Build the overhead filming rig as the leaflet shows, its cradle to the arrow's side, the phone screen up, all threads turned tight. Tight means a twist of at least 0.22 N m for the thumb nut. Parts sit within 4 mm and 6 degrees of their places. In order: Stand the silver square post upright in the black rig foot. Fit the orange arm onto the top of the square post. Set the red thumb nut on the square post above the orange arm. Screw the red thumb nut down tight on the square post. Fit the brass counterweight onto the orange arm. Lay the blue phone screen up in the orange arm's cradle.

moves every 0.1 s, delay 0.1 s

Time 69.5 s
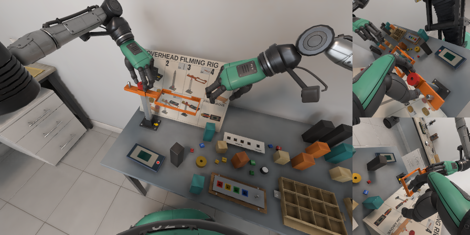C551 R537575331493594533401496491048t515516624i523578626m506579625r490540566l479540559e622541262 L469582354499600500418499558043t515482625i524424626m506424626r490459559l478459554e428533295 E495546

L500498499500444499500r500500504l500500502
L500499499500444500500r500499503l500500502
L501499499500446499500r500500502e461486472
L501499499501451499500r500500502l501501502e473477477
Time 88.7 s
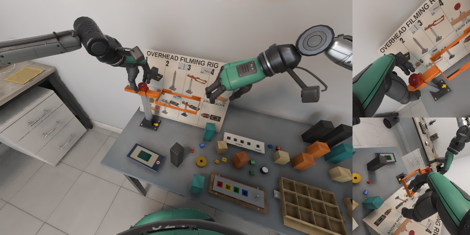C551 R537575331493594534401496491048t515516624i523578626m506579625r490540566l479540559e623541262 L470583354500600500464500407046t515484624i524423626m506422625r490460566l479461559e394530277 E495546

L501500500500455500500t500494500i500505500m500505500
L501499501500465500500t500495500m500510500
L500499501500478501500t500495500i500505500
Lt500496500i500506500m500504500
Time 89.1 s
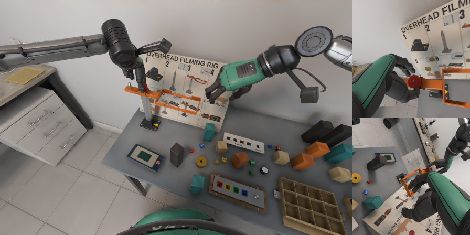C551 R537576331493594533401496491048t515516624i523578626m506579625r490540566l479540559e622540262 L470583354500600501521501402036t515479624i524427626m506429625r490460566l479461559e401529283 E495546

L499500499t500496500m500502500
Lt500496500i500504500
Lt500498500
Lt501491498i499505499m500504499r500500498l500500499
Lt502482495i498509497m500508497r500500497l501500497
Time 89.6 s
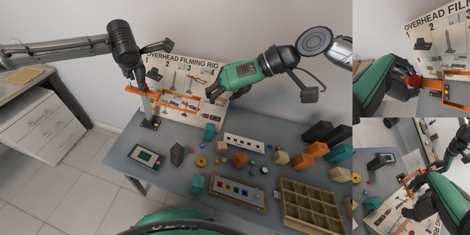C551 R537576331493594534401496491048t515516624i523578626m506579625r490540566l479540559e623540262 L470583354500600501525501403028t515476625i524432626m506433625r490460565l479461559e403529284 E495546

Lt503472490i498514495m500512495
L501500499500502500500t503471489i498516495m500512495r500500497l501499497
L502500498500508500500t502476492i498514496m500511496r500500497l501500497e496496497
L502500498500516500500t502480494i498513497m500510497
L500500498500525500500r500500497l500500498
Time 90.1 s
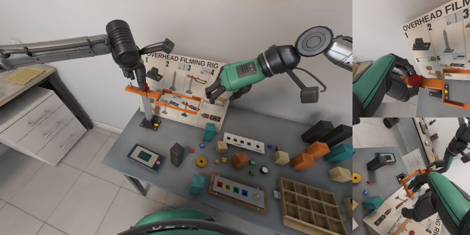C551 R537575331493594533401496491048t515516624i523578626m506579625r490540566l479540559e623540262 L470583354499600501520501402025t515473624i524432625m506434624r490460561l479460555e402529284 E495546

L500500499500531499500l500500498
L500500499499532499500
L500500499499532500500r500499498l500499498
L500500500500533500500t502477493i498514496e491503492
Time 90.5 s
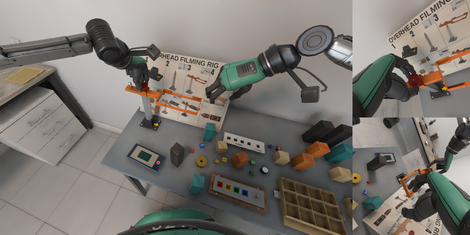C551 R537575331493594534401496491048t515516624i523578626m506579625r490540566l479540559e623540262 L470583353500600500484500401025t515474624i524432625m507435625r490460559l479461553e396530278 E495546

L500500500500533500500t501482495i499512497m499508497
L500500499500533500500t500482495r499499499l500499499
L500500499500527499500m500507498
L500500499500515499500t499480495r499499499
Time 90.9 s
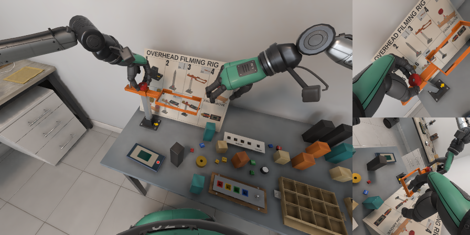C551 R537575331493594534401496491048t515516624i523578626m506579625r490540566l479540559e623540262 L470582353500600500435500424025t517474624i524432625m506436624r490459557l479459551e393532276 E495546

Lt499477493i498514496m500508497r500499499l500499500
Lt498475491i498515495m500509496r500498499
Lt498474491
L501500500500507501500t498475491
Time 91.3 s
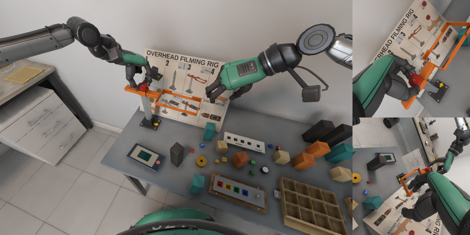C551 R537575331493594534401496491048t515516624i523578626m506579625r490540566l479540559e623540262 L470582353501600500426500433025t517474624i524432626m506436624r490458556l478458551e394533276 E495546

L501501500500522501500t498474491
L501501500500534500500e512508510
L501501500500538499500
L501501499500539500500
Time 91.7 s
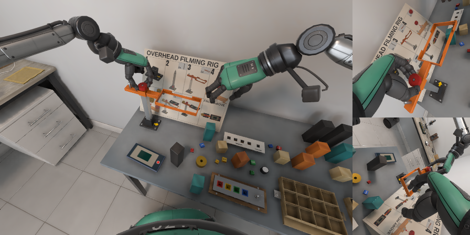C551 R537575331493594533401496491048t515516624i523578626m506579625r490540566l479540559e623540262 L470583354500600500410500456025t518474624i523432625m506436624r490457556l478458551e396535279 E495546

L501501499500539500500t494473490i499517495
L501501499500539500500
L500501498500539500500t490473490
L500500498500532500500t488473491e532496517
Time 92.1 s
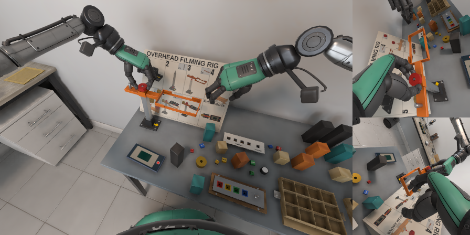C551 R537576331493594533401496491048t515516624i523578626m506579625r490540566l479540559e623540262 L471583354501600500401501510024t523473624i524431625m506438623r490457556l478458551e407539287 E495546

L500500497500518501500t491475491m500505498
Lt496477492m500502499
Lt504481494m500503500
Lt509489498i499513497m500501501
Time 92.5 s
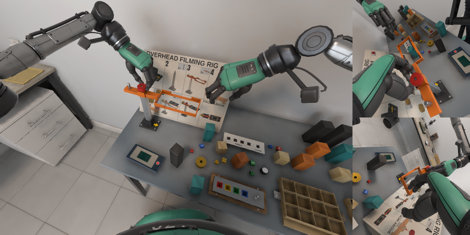C551 R537576331493594533401496491048t515516624i523578626m506579625r490540566l479540559e622540261 L471583354501600500408501538011t505464621i524434625m506443622r490457556l478458551e416538291 E495546

Lt505494499i500507499
Lt500499499i500501500m500499499
Lt499500499i500499500m500498499
Lt500500499i500498499m500497499
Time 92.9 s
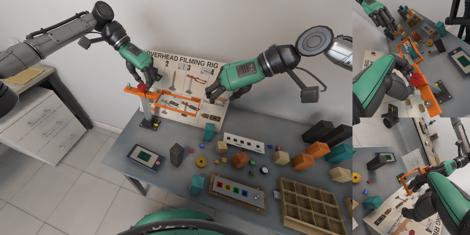C551 R537576331493594533401496491048t515516624i523578626m506579625r490540566l479540559e622540261 L471583354501600500408501539013t505466621i524433626m506443622r490457556l478458551e416538291 E495546

Lt501501500i500498500m500497500
Lt501502500i500498499m500497500
Lt504511502i500492500m501487502r500501502l500501501
Lt508518503i500488500m502480503r500502506l501502505
Lt510520503i500491500m502478503r500501504l500501503
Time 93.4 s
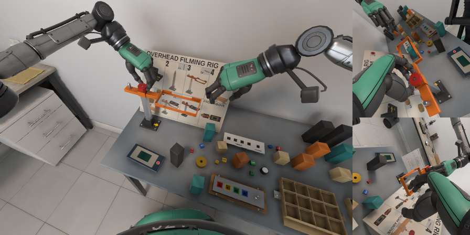C551 R537576331493594533401496491048t515516624i523578626m506579625r490540566l479540559e622540262 L471583354501600500408501539021t505469621i524428625m505438622r490457556l478458551e416538291 E495546

Lt508511502i500498500m501490502r500502506l501502505
Lt503502501i500503500m500499501r500501505l500501504
Lt501497500m499504500l501501504
hold
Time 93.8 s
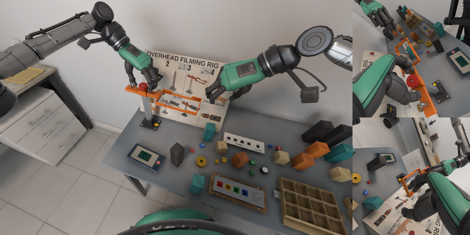C551 R537575331493594534401496491048t515516624i523578626m506579625r490540566l479540559e623540262 L471583354500600500408500539052t515487624i524420625m507419625r490459562l478460556e416538292 E495546

L499500499500499500500r500500501
L499500499500494500500l500500501
L500499500500485500500
L500499500500475500500
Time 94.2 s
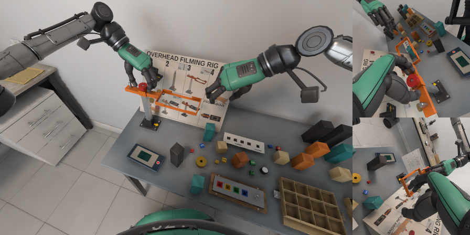C551 R537575331493594533401496491048t515516624i523578626m506579625r490540566l479540559e623540262 L470583354500600500406500535046t515484624i524423625m506423625r490460566l479461559e414538291 E495546

L499499500500465500500
L499500500500458500500e465495478
L500500499500456500500
L500499499500456499500
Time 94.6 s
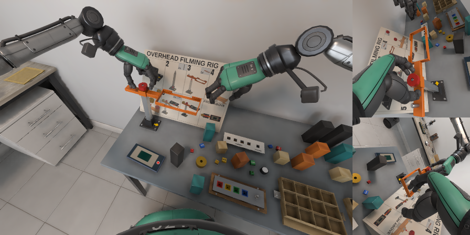C551 R537575331493594533401496490048t515516624i523578626m506579625r490540566l479540559e623540262 L470583354499600500401499487046t515484624i524423625m506423625r490460566l478461560e402538283 E495546

L501499499500456499500
L501499499500459500500t500495500i500505500m500505500e489483490
L501499500500466500500t500490500i500510500m500510500
L501499501501477499500t500493499i499503500m500503500l500500499
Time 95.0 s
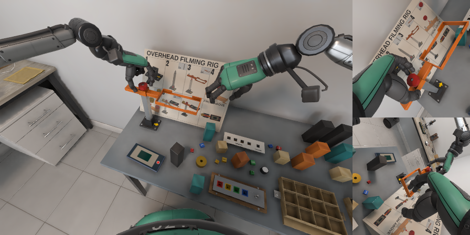C551 R537575331493594534401496491048t515516624i523578626m506579625r490540566l479540559e623540262 L470583353500600500428500430044t515483624i524424625m506424625r490460566l478461560e394532277 E495546

L500499500500489500500t499500500i500501500m501500500l501500500
Lt500498500i500503500m500503500
L500500500500500500500t501492499i500506499m500505499l501500500
Lt502479495i499511498m499511497r500500497l500500498
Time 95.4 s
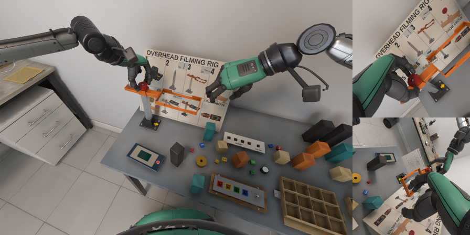C551 R537575331493594534401496491048t515516624i523578626m506579625r490540566l479540559e623540262 L470582353500600500444500417034t515478624i524429625m506428625r490460566l479461559e393530276 E495546

Lt502475492i498512497m500511496
Lt501483496i499509498m500507498r500500497l501500497
Lt503478493i498513496m500511496r500500497
Lt503480494i499512497m500510497l501499497
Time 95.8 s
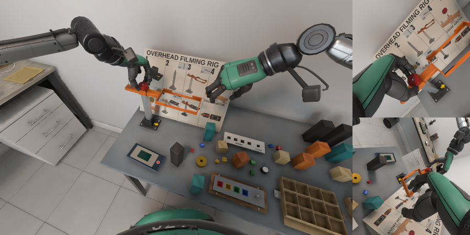C551 R537575331493594534401496491048t515516624i523578626m506579625r490540566l479540559e623540262 L471582353500600500444501417026t515473624i524432625m506432625r490460563l479461557e393530276 E495546

L500500499500501500500r500500497
L500499498500507500500r500500497l500500498
L500499498500514500500i498512497l500500498
L500499499500521500500r500499497l500500498
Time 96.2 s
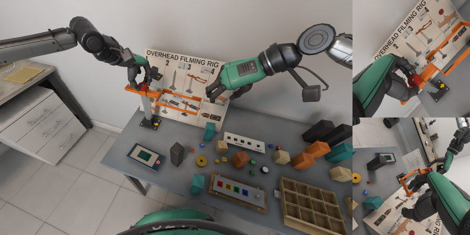C551 R537575331493594533401496491048t515516624i523578626m506579625r490540566l479540559e623540262 L470582353500600500438500421026t516474624i524432625m506433625r490460559l479460554e393530276 E495546

L500499499500526500500t500477492i498513496m500510496
L500499499500528500500t498473490i498515495l500499499e507506507
L501499499500525500500t496470489i498517495m500510496r499499499l500499499
L501499498500515500500t493470489i498518495
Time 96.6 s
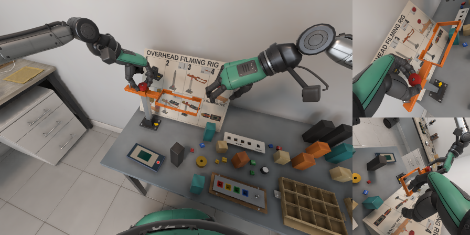C551 R537575331493594533401496491048t515516624i523578626m506579625r490540566l479540559e623540262 L470582353500600500414500449024t523473624i523431625m506436624r490459557l479460552e395533277 E495546

Lt491471489r500499499l500499499
Lt490472489m500508497r500499499
Lt489473490i499518495m500507497
L502499499t488472489i499519494m500508497
hold
L502500500500503500500t487472488r500499500
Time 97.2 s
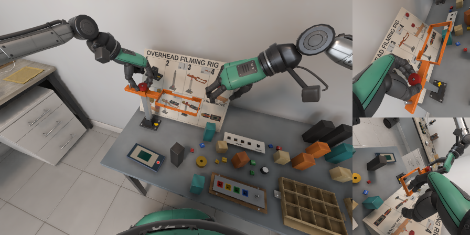C551 R537575331493594533401496491048t515516624i523578626m506579625r490540566l479540559e623540262 L470582353500600500411500455024t523472624i523431625m505436624r490458556l478458551e396534278 E495546

L502500500500508500500
L501500499500513500500
L501499499500515500500t487471488
L502499499500515501500
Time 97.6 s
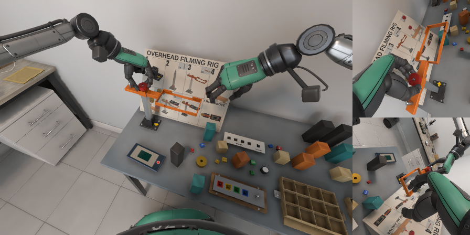C551 R537575331493594534401496491048t515516624i523578626m506579625r490540566l479540559e623540262 L470583353501600500407501464023t522473624i523431625m505437624r490457556l478458551e397535280 E495546

L502499499500515501500t485471488m502507497
L502500498500514500500
L501499496500509500500t502480493i499519494m501504498
L500499495t515486496i498517495m499507497
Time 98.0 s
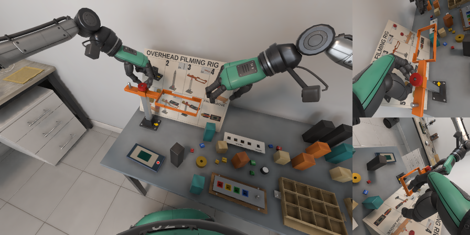C551 R537575331493594533401496491048t515516624i523578626m506579625r490540566l479540559e623540261 L471583354501600500402501483004t502457618i523434625m506442622r490457556l478458551e401537282 E495546

Lt515493499i498515496m499506498
Lt514494500i498513497
L498500495t510494500m500504499
L499500498t508501502i500508498m500499500r500502502l500501501
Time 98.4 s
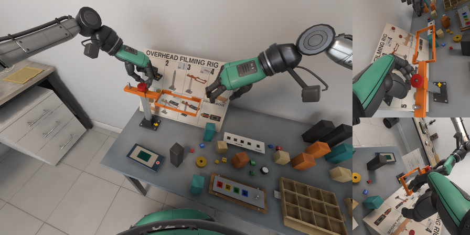C551 R537575331493594533401496491048t515516624i523578626m506579625r490540566l479540559e622540261 L471582354501600500401501486000t503454617i523436625m506444622r490457556l478458551e401537283 E495546

L500500499t506511504i500502499m501494502r500500505l500501503
L500501499t504522505i500492500m501486503r500502506l500501505
Lt505529505i500485500m500481502l501501505
Lt508532504i500485500m500485501r500501502l500501503
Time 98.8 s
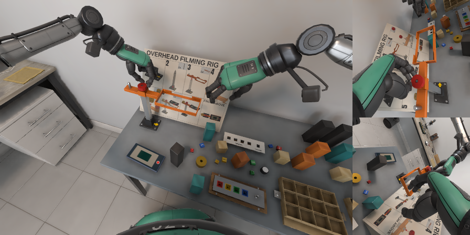C551 R537575331493594533401496491048t515516624i523578626m506579625r490540566l479540559e622540262 L472582355501600500401501486004t504457619i524437625m506440623r490458559l478459553e403537284 E495546

Lt513526502i500492500r500500502l500500502
Lt510509501i500498500r500500502l500500502
Lt504497501
Lt500492500r500500502
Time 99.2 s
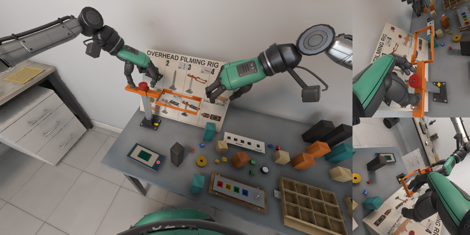C551 R537575331493594534401496491048t515516624i523578626m506579625r490540566l479540559e623540262 L472583355501600500401501486055t515492624i523422625m506423625r490459563l478460557e403537284 E495546

Ll501500501
Lt499497500
L499499499r500501501
L498499496l500501501
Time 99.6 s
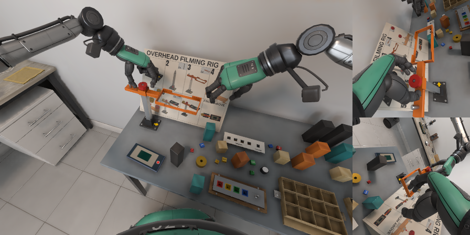C551 R537575331493594533401496491048t515516624i523578626m506579625r490540566l479540559e623540262 L471583355500600500401500486047t515485624i523422625m506423625r490459565l479460559e403537284 E495546

L497499495t500499500e495496496
hold
L499499499
hold
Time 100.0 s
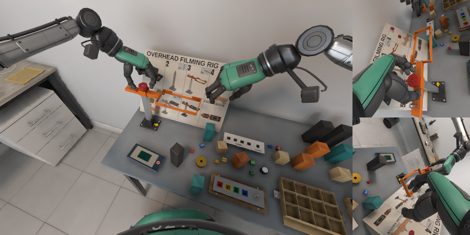C551 R537575331493594534401496491048t515516624i523578626m506579625r490540566l479540559e623540262 L471583354500600500401500486046t515484624i523422625m506423625r490460566l479461560e401537283 E495546

hold
R497506491500494500500t500497500i500503500m500503500 L500495500
R494513481500487499500t500495500i500505500m500504500 L500489499
R491520471500479498500 L501482494501500500500
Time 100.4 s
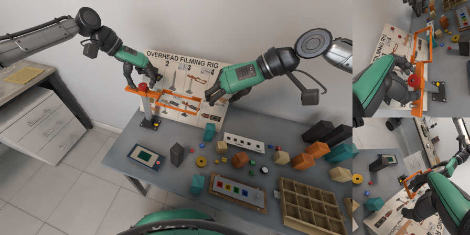C551 R536577328492594533401497484050t515514624i524579626m506580625r490540566l479540559e623541262 L471582353500600500401500486046t515484624i523422625m506423625r490460566l479461560e401536283 E495546

R489525463500474498500 L502478487502500500500
R488530461500473499500m500501500 L503480475503501500500
R488534463500474500500 L503486464505501500500
R490541470500479500500 L499498457507501500500e471496471
